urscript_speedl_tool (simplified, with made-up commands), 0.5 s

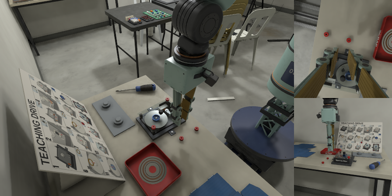R 110 481 418, 0 100 1, -77 1 -64, 28. Base. Camera 1360, -2 68 73, 100 3 0

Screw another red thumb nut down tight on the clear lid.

speedl(in_tool([0.054, 0.029, 0.087, -0.01, 0.00, -1.16]), a=5)
rq_move(214)
set_base([0.000, 0.000, 0.000])
